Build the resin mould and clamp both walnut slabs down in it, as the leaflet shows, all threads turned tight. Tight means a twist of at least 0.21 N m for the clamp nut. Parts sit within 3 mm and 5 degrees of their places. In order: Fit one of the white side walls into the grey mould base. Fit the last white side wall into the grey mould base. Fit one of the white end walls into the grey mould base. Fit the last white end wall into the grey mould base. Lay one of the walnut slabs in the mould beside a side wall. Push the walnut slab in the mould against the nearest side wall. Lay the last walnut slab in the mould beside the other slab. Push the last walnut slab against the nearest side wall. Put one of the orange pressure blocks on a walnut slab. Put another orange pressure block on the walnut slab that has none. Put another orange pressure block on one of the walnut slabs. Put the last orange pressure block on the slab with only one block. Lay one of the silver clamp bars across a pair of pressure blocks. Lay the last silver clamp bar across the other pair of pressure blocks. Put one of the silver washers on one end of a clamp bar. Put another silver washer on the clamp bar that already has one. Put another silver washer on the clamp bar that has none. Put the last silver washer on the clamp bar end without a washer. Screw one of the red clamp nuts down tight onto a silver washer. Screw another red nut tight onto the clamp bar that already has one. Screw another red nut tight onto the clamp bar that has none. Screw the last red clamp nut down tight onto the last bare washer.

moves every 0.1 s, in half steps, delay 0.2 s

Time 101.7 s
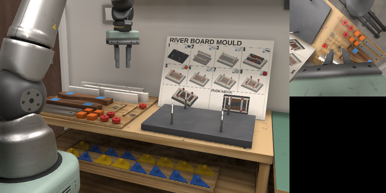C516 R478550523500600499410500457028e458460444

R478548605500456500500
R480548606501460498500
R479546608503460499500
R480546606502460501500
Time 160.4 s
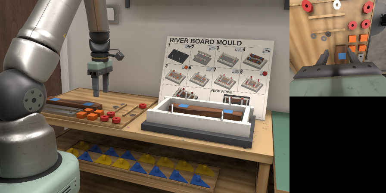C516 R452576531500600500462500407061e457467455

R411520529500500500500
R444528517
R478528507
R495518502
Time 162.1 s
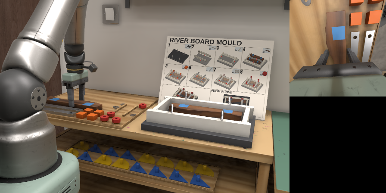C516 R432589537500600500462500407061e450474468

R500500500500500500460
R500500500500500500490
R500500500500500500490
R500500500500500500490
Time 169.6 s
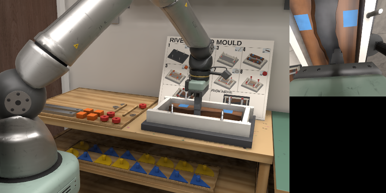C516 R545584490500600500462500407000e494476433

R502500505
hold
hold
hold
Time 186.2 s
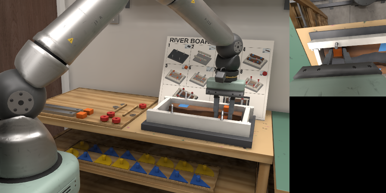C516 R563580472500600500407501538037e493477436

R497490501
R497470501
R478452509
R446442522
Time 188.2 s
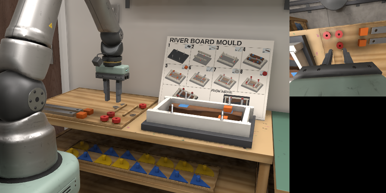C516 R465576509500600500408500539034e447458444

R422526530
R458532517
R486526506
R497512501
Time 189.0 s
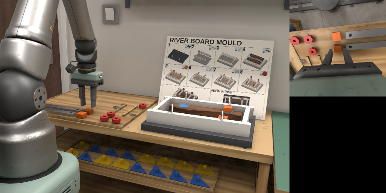C516 R448584516500600500408500539034e442461452

R503528499
R503528499
R500518500
R499510502
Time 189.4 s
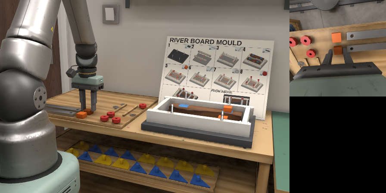C516 R448589516500600500408500539034e443463455

R500504500
hold
R500498500500500500466
hold
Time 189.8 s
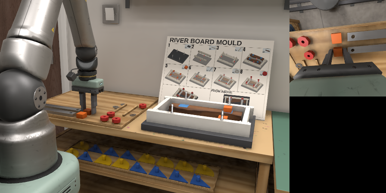C516 R448590516500600500408500538034e443464456

R500500500
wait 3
R504482500
R513464500
R543454499
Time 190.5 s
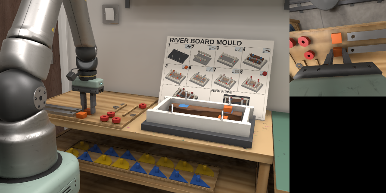C516 R448590516500600500408500538027e443463455

R577454499
R602460498
R613468499
R617472499
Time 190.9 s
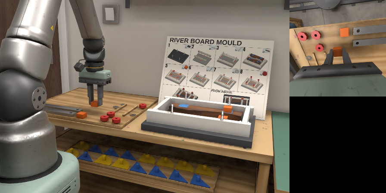C516 R460580516500600500408500538027e448461449

R617474499
R617474499
R617474499500498500500
R617472499
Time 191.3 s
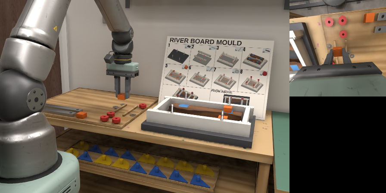C516 R486573516500600500408500538027e458463448

R617472499
R616474501
R614476500
R606482498
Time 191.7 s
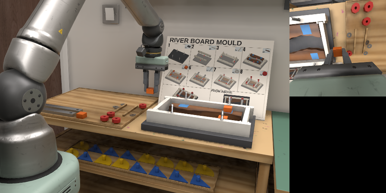C516 R513567515499600500407499538027e469468450

R593492498
R561510499
R527522500
R507516499
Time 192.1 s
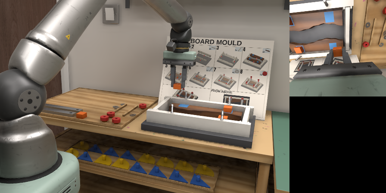C516 R535564515499600500407499538027e479475452

R502506501
hold
hold
R498514499
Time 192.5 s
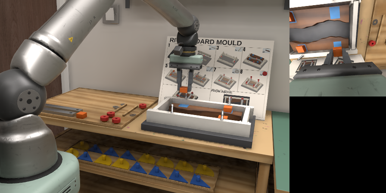C516 R537567515500600500407500538027e480476453

R500528500
R500544500e513512505
R501550498e515516505
R500542500e510514507
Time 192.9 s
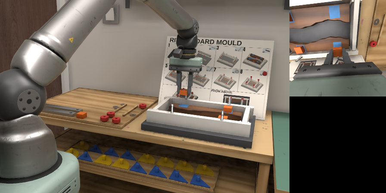C516 R537571515500600500407500538027e481478454

R500530500e506510505
R500518500
R500508500
hold
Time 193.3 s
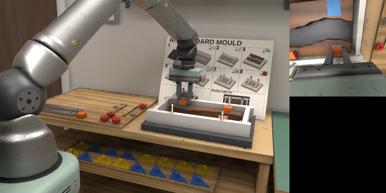C516 R537580515500600500407500538027e483481455

hold
R498502499500500500510
hold
hold
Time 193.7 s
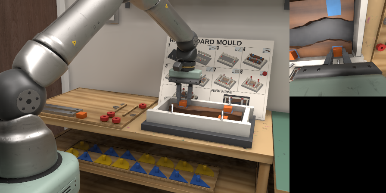C516 R537580515500600500407500538037e483480455

hold
R500488500
R497468501
R477452497
R442446495
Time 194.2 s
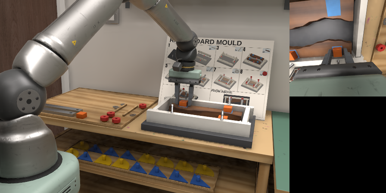C516 R537579515500600500407500538037e482479454

R410458492
R387486488
R378506488500500500497
R376512489
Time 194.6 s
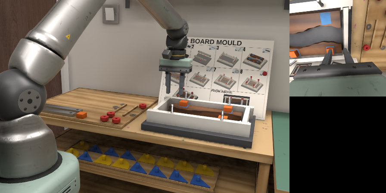C516 R522569513500600500407500538037e470468449

R374514488
R374516488
R374516488
R376514489
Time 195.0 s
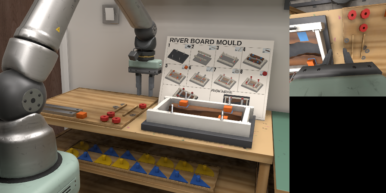C516 R497572511500600501407500538034e460462446

R377514487
R375516486499502502500
R380518489
R390522491
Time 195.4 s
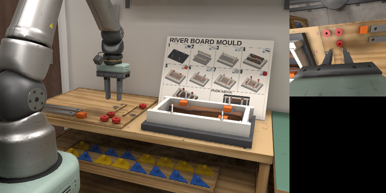C516 R465576508500600500407500538034e446457442

R417528491
R455532495
R485526499
R497512501
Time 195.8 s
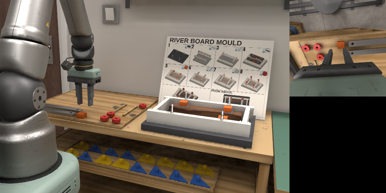C516 R444581506500600500408500539034e440457444

hold
hold
R500510500
R500518500
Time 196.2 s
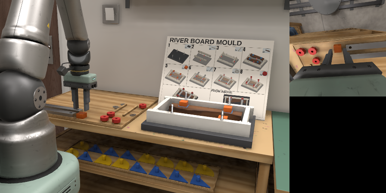C516 R443584506500600500408500539034e441457445

R500526500
R500526500
R500520500
R500510500
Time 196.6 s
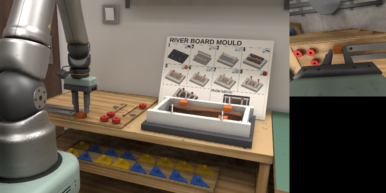C516 R443588506500600500408500538034e441459449

hold
hold
R500500500500500500466
hold
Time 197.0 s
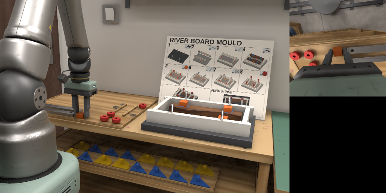C516 R443590506500600500408500538034e441460450

hold
hold
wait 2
R505484498
R513466497
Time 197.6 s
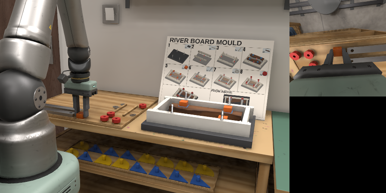C516 R443590506500600500408500538027e441460450

R539456490
R571454484
R593458480
R603466478
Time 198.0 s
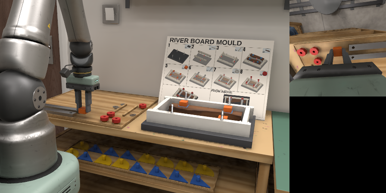C516 R450583504500600500408500538027e443456442

R608472477
R611472476
R609472475
R609474475
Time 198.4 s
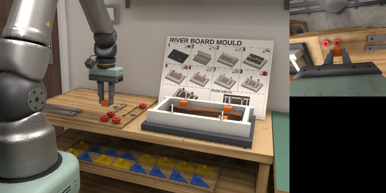C516 R473575499499600500408499538027e450455436

R608474477
R610474477498498499500
R611472476
R607474476
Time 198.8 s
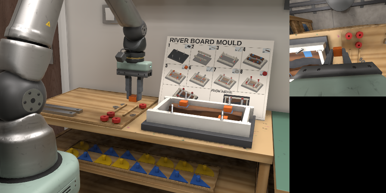C516 R497569494499600500408499538027e457456434

R599482478
R586494481
R555510490
R522522496
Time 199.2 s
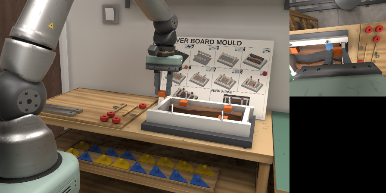C516 R520564488499600500407500537027e466459435

R505516498501500498500
hold
hold
hold
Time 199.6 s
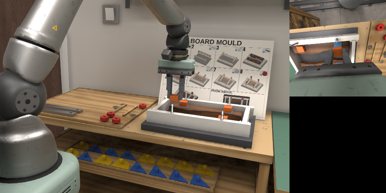C516 R526567487500600500407500537027e468461436

R500514500
R501530498
R501542498
R500548500
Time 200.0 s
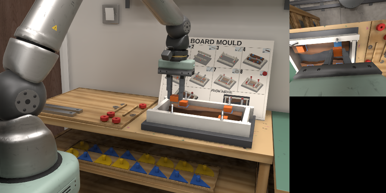C516 R526569487500600500407500537027e469462437

R499542502
R500528500
R500516500
R500508500
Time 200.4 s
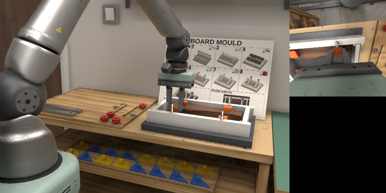C516 R526578487500600500407500537027e472464440

hold
hold
hold
R500500500500500500510
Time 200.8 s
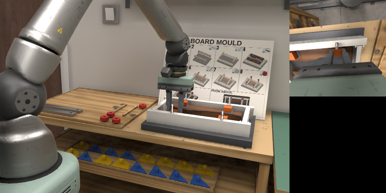C516 R526580487500600500407500537027e473465440

hold
hold
hold
R500490500500502500500
R497470501
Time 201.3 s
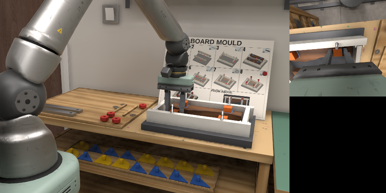C516 R526580487500600500407500537037e473465440

R480452508500508500500
R452444518500520500500
R422456530500530500500
R400482537500540500500
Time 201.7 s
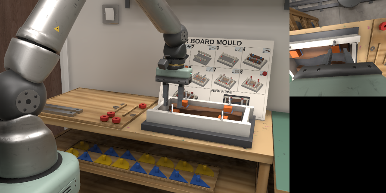C516 R520571489500600500411500545037e466461438

R389502542499546502495
R386510543499548502500
R384512542500548500500
R384514542500546500500
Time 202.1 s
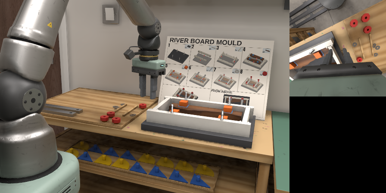C516 R497569498500600500431500572032e454457439

R384512542500546500500
R386512543500548500500
R386512543502548501500
R386514543501548503500
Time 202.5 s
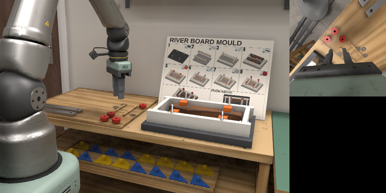C516 R471572508501600500461501592032e444457443

R384512542499548502500e464510527
R386512543500546500500
R386512543500546500500
R384512542500548500500
